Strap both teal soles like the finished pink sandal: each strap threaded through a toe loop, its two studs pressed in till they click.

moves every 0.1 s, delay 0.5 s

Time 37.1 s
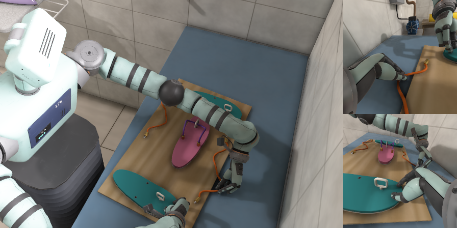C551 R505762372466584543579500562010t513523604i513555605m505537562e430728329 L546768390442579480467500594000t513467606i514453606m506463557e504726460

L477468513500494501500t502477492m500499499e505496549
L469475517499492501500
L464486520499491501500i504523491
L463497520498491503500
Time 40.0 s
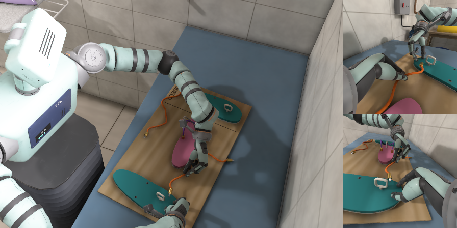C551 R505762372466584543579501562010t513523605i513555605m505537562e431728329 L518758400442572462447502585000t513467606i514453606m506462553e500731503

Ri500501501 L499498500500502501500
Rt495499500
hold
hold
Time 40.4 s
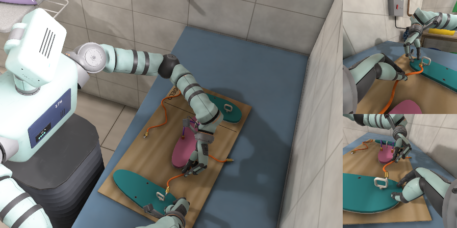C551 R505762372466584543579500562010t513523604i513555605m505537562e430728329 L517757399436569467456502590000t513467606i514453606m506462553e501733499

hold
Rt495500500 L498500497500501500500
Ri499502500 L497500495500502500500
L496500492500502500500
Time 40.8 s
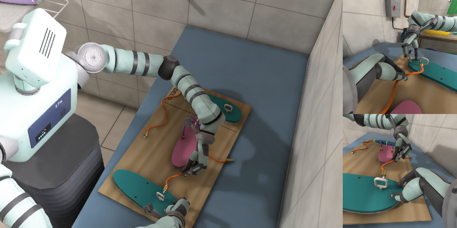C551 R505762372466584543579500562010t513523604i513555605m505537562e430728329 L517756399434568468459503591000t513467606i514453606m506462553e501733498

L495500489500502500500
Ri500502500 L494501487
L493501487
L493499487501501499500
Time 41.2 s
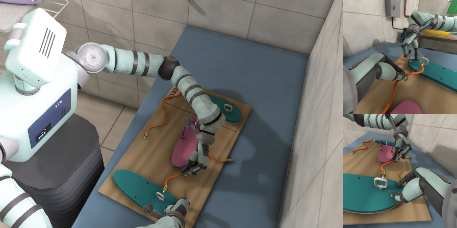C551 R505762372466584543579500562010t513523604i513554605m505537562e430728329 L517757399434568469459503591000t513467606i514453606m506462553e501733498

Ri499502500 L494496486502502498500
L495495485504502497500
Ri499502501 L495494484505502497500
L493495487504500498500
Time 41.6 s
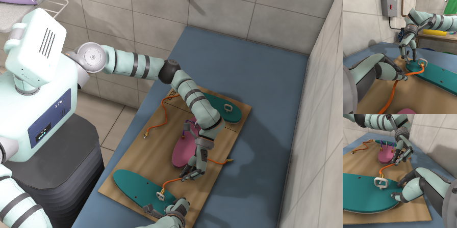C551 R505762372466584543579500562010t513523604i513555605m505537562e430728329 L515757394433568471462502593000t513467606i514453606m506462553e502734493

Rt495500501 L490497490502496499500
L487500494499490500500
L484502497496486500500
L484504499496485501500
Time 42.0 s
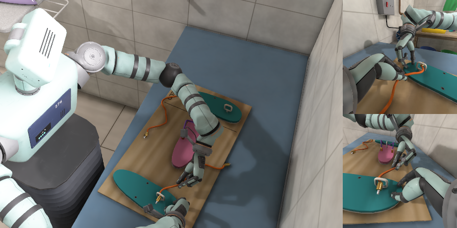C551 R505762372466584543579500562010t513523604i513556605m505537562e430728329 L512757388434571475464500593000t513467606i514453606m506462553e503733488

L485504499496486502500e497501514
Rt495498499 L488502498496490501500
Ri500501500 L492501499498494501500
L496500500499497501500
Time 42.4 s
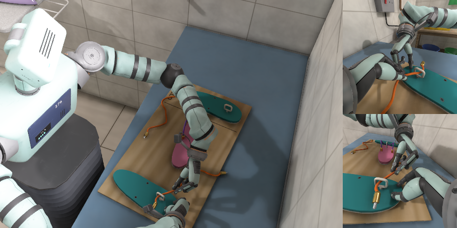C551 R505762372466584543579500562010t513524605i513556606m505537562e430728329 L508756383437573473458498591000t513467606i514453606m506462553e504731486

L498499500
hold
hold
Lt501480493i503519492
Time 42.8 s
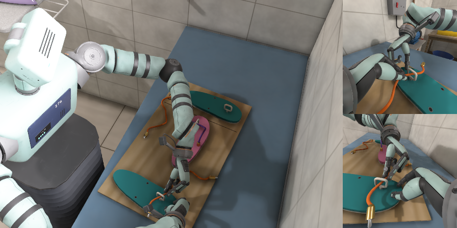C551 R505762372466584543579500562010t513524605i512556606m505537562e430728329 L502758382443570456441503581000t513467606i514453606m506462553e503732493

Lt501492497i501508497m500501504
L499499500t500505499i499496499m500502507
Ri500501500 Lt500510499i499492499m500500506
Lt500510498i499491499m500500503
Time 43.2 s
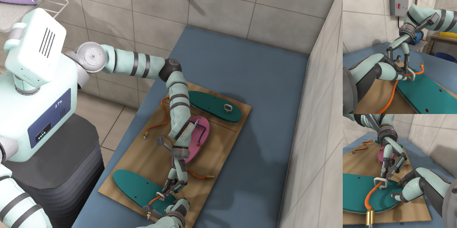C551 R505762372466584543579500562010t513523604i513556605m505537562e430728329 L501758382444569454439503579000t513467606i514453606m506462553e502732494

Li499492499m500500502
Lt500503499i500497499m500500502
Li501500500
Li500501500m500500502
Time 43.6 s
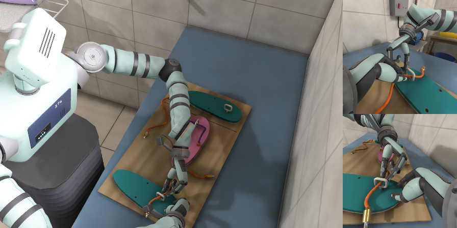C551 R505762372467584543579500561010t513523604i513556605m505537562e430728329 L501758382444569454439503579000t512469606i513451606m506464558e502732494

hold
L500497500
L501494501
L504488503
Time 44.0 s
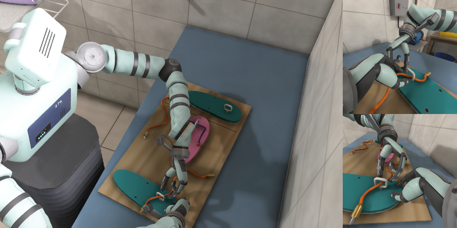C551 R505762372466584543579500562010t513523604i513556605m505537562e430728329 L501758382444569454439503579011t512477604i513443605m506463561e502732494

L506482505
L505479506500498500500
L503481504501496500500
L499485501502492500500
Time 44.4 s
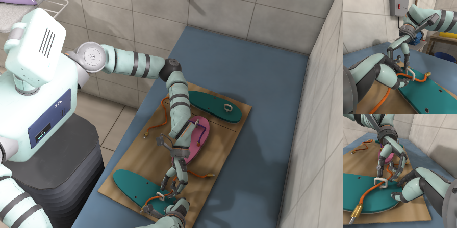C551 R505762372466584543579500562010t513523604i513556605m505537562e430728329 L502757382444569454439503579011t512477604i513444605m506464562e502732494

L494491498502488499500
L490495497502485499500
Ri499500500 L488497495502483499500
L488498494503482500500
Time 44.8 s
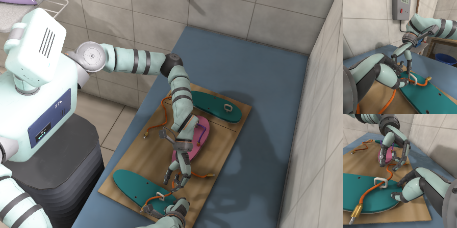C551 R505762372466584543579500562010t513523604i513556605m505537562e430728329 L504750384445569453437503578011t512477604i513444605m506464562e503728496

L488498495503482500500
Rt495499500 L488499495502482499500
L488499494502482499500
L487499494503482500500
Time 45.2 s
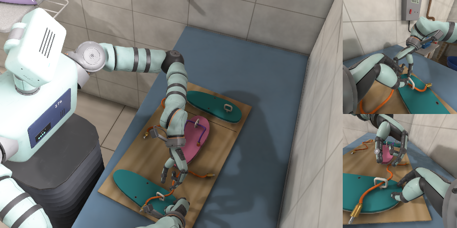C551 R505762372466584543579500562010t513523604i513556605m505537562e430728329 L502747383455571446423501564011t512477604i513444605m506464562e504725496

L488499494503482500500
L488499494503482499500
L488500494503482499500
L489501493502484499500e489518464
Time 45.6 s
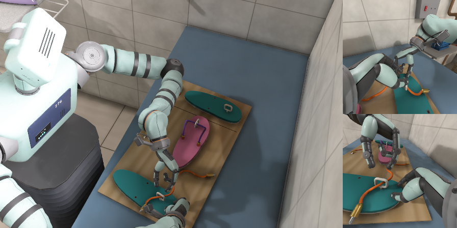C551 R505762372466584543579500562010t513523604i512556605m505537562e430728329 L497747381473573438409500541011t512477604i513444605m506464562e504729490

L491504493502486499500e483527469
Ri500500501 L494506494502490499500e483525477
Rt495500500 L497506496501495499500e487517488
L499505498e491512496
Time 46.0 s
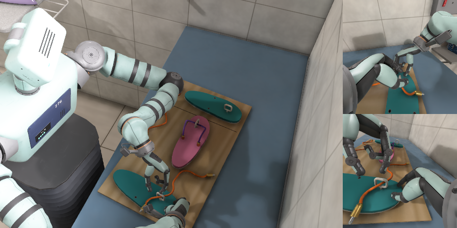C551 R505762372466584543579500562010t513523604i512556605m505537562e430728329 L492747378490576436401499514011t512477604i513444605m506464562e504732476

Le494509498
hold
hold
Ri500500499
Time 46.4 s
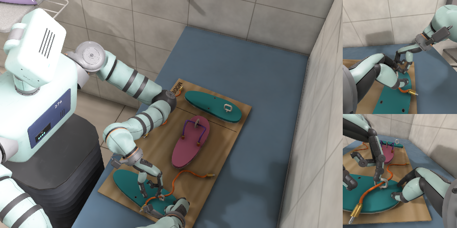C551 R505762372466584543579500562010t513523604i513556606m505537562e430728329 L489749375503578437400500496011t512477604i513444605m506464562e498742463

Rt495499500 L499499500
hold
L500499500500501500500e498502501
L500500501500503500500e499503505
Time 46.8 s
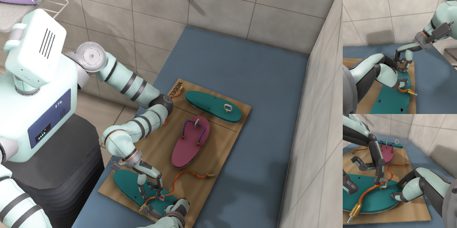C551 R505762372467584543579500562010t513523605i513555606m505537562e430728329 L490750374503578437400501496011t512477604i513444605m506464562e495746462

L499502501500507501500e501503510
Rt495498500 L499503501500511500500
L500504502500514500500
L499505502500516501500
L499505502500517501500
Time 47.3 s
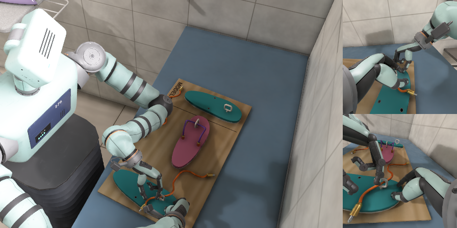C551 R505762372466584543579500562009t513524605i513555605m505537562e430728329 L489750374502578437400501497011t512477604i513444605m506464562e495747462

L499505502500518500500
L500505501500517500500
L500505501500517500500
L499505501500517500500
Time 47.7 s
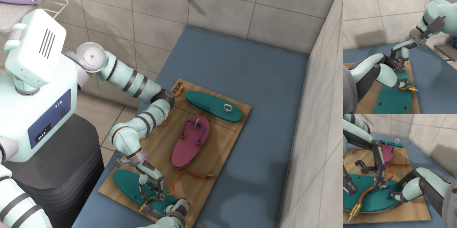C551 R505762372466584543579500562009t513524604i513555605m505537562e431728329 L489753375491578438401500515011t512477604i513444605m506464562e496746468

Rt496498500 L499505501500517501500
L498505500499516501500
L498506499499513500500
Rt496497500 L498508499500509500500m499500500
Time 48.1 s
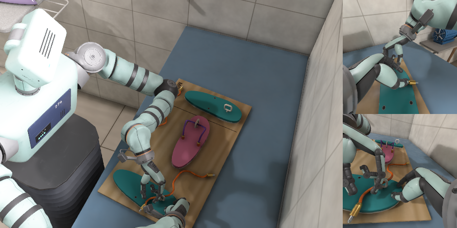C551 R505762372466584543579500562010t513523604i513555605m505537562e431728329 L488756375475578443408500540011t512477604i513444605m506464562e499743477

L497509498500505501500
L497508498500503501500
L498507498
Ri500501501 L498505499
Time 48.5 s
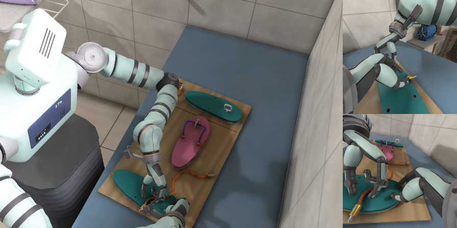C551 R505762372466584543579500562010t513523604i513555605m505537562e430728329 L487758376461578450421500562011t512477604i513444605m506464562e501740483

hold
Lt500497501i500503501
Rt496498501
Lt500496500i500505500
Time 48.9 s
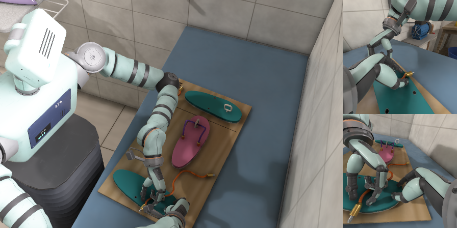C551 R505762372466584543579500562010t513523604i513555605m505537562e430728329 L486762375457578454427500568011t512477604i513444605m505464562e500740484

Ri499502500 Lt500494500i501507500
Lt500494500i501507500
Li501506500
Lt499493499i501507499m501500500
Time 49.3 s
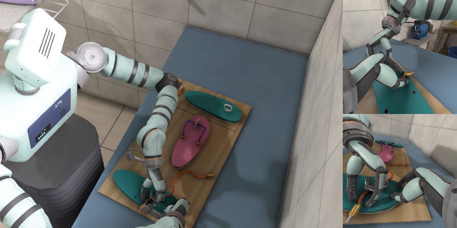C551 R505762372466584543579500562010t513523604i513555606m505537562e430728329 L486762375458578454427500568010t513476604i513445606m505464562e500741483

Lt499492499i500502499
Lt499492499
Rt496497500 Lt499491499
Lt499490499
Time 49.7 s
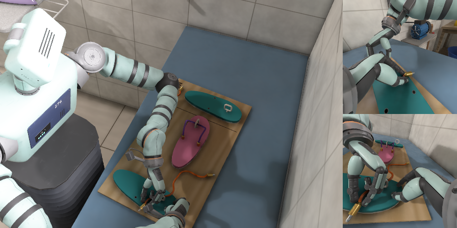C551 R505762372466584543579500562010t513524605i513556606m505537562e431728329 L486762375457578454427500568003t514473605i514452606m505464562e500741483

Lt499490499i500501500
Lt498489498
Rt496497501 Lt499485495i502511497m500500499
Ri500501500 Lt500476491i503520492m500500497
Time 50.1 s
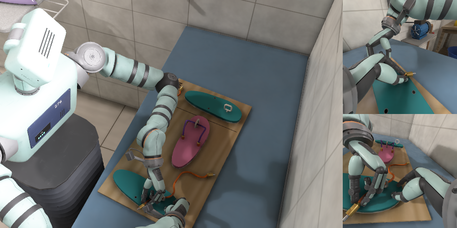C551 R505762372466584543579500562010t513524605i513556605m505537562e431728329 L486762375457578454427500568000t514471606i513453606m505463563e500740483

Lt501471488i504525489
Rt496496500i500500499 Lt500474490i502520491m500500497
Rt496496500i500499500 L498501499t499480493i500515494m500500497
L496499497t499485496i500510497
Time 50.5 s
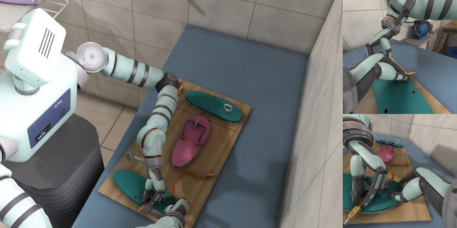C551 R505762372466584543579500562010t513523604i513556605m505537562e431728329 L486762375457578454427500568000t514468606i513452606m505463563e500740483

L493496493m500500499
L489493488500501500500m500500501
Rt496497500 L486491484500505500500i501510496
Ri500501500 L485492481500509500500t500484495i502511496
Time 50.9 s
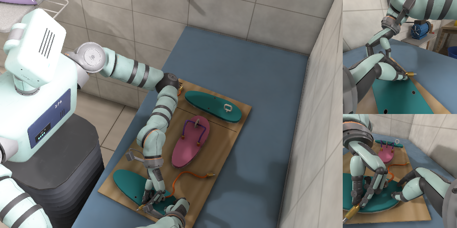C551 R505762372466584543579500562010t513524605i513556605m505537562e431728329 L486762374457578454427500568000t515468606i515454606m505463559e500741483

L486494482500512500500i502511496
L487496485500515500500
L489497494500517500500m500500499
L492496508500517500500
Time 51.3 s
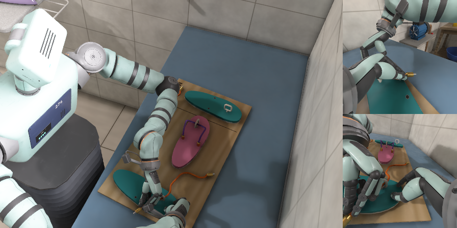C551 R505762372466584543579500562010t513522605i513555605m505537562e431728329 L483760371456578455428500569000t514468606i514454606m505463558e500741479

Rt496497500 L496494518500515498500
L498494520501513495500
L498495517503509491500
L498495510505506486500m500500501
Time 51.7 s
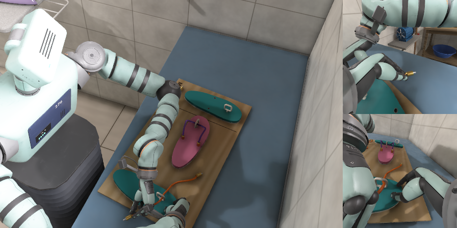C551 R505762372466584543579500562010t513523604i513555605m505537562e430728329 L476758364448578465444499583000t514468606i514454606m505463559e502737471

Rt495498501 L499496505505503484500
Ri499501501 L500496503505502483500
Rt495498501 L500496503505502482500
L499497503505502483500
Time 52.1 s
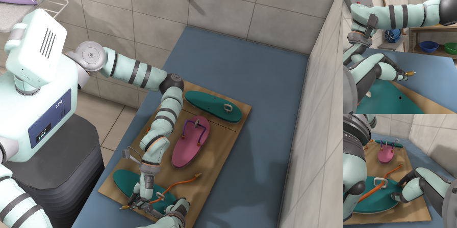C551 R505762372466584543579500562011t513522604i513555605m505537562e430728329 L475757371446581478463501593000t514468606i514454606m505463558e504732474

L499496503505502483500
L499496503505502482500
Rt496498500i500501500 L499497503505502483500m500500499
L499497503505502483500
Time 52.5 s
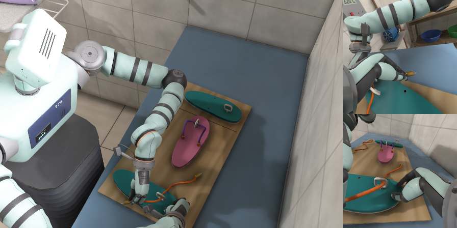C551 R505762372466584543579500562010t513523605i513556606m505537562e430728329 L475756374468594486468503595000t514468606i514454606m505463559e506725472

L499497503505502483500
L499498503505502483500
Ri500501500 L500498503505502482500
Rt496497500i500501499 L499498503505502482500
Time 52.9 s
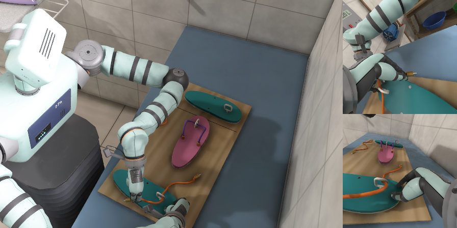C551 R505762372466584543579500562010t513523605i512555606m505537562e430728329 L476755376494600494471504596000t514468606i514454606m505463559e507718467

L499498503505502483500
L499498503505502483500
L499498503505502483500
Ri500500501 L499498504505502483500
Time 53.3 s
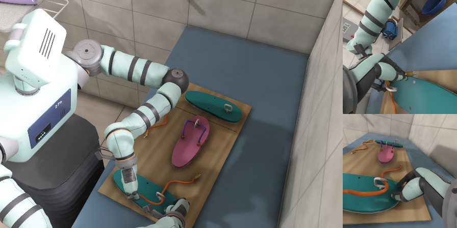C551 R505762372466584543579500562010t513523605i513555606m505537562e430728329 L477754377520598502475504597000t514468606i514454606m505463558e507713460

L499499504504502483500
L499499503504502484500
L500499503504501486500
Rt495497500 L500499503503501490500
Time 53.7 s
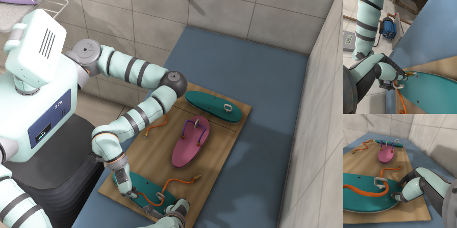C551 R505762372466584543579500562010t513523604i513556605m505537562e430728329 L477754379545589508479502598000t514468606i514454606m505463558e505707452

L499499501502501494500
Ri499500500 L500499501
L500499501
hold
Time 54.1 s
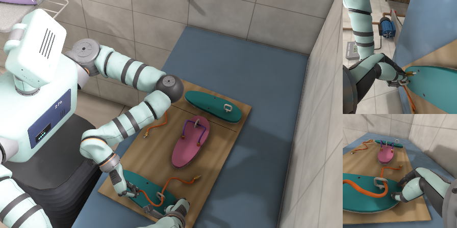C551 R505762372466584543579500562010t513523604i513556605m505537562e430728329 L478753380566574511482501598000t514468606i514454606m505463558e502704444

hold
hold
hold
hold
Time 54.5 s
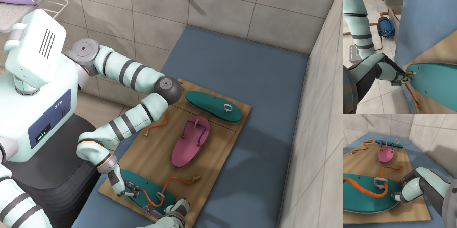C551 R505762372467584543579500562010t513523604i513556605m505537562e430728329 L478753380572568512483500599000t514468606i514454606m505463558e500703441

hold
L499499500499500498500
L498500500497500497500
Ri500500499 L498501500494500495500
Rt496498500 L497502499492500492500
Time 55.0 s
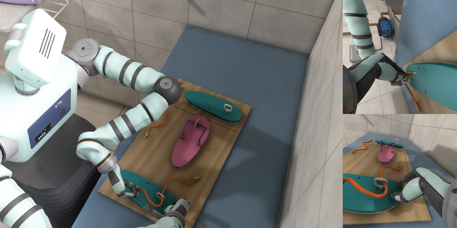C551 R505762372466584543579500562010t513523604i512555605m505537562e430728329 L478753380572568512483500599000t514468606i514454606m505463558e500703441

L497502499492500491500
L497501499492500492500
Ri500500501 L498501499494500494500
L498501500497500496500e497503497
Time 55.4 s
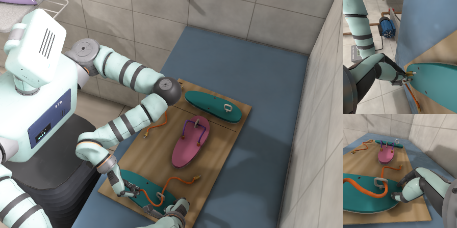C551 R505762372466584543579500562010t513523604i512555605m505537562e430728329 L478753380573567511483502599000t514468606i514454606m505463558e500703441

L499500501498500498500
Ri500501501 L500499501499500499500
hold
hold
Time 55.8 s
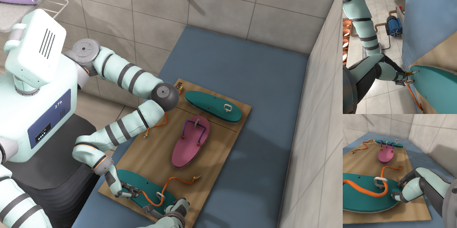C551 R505762372466584543579500562010t513523604i513555604m505537562e430728329 L477754379581558503484516597000t514468606i514454606m505463558e498708438

Ri500502500
hold
Ri499503500
Rt495498501 L499499501
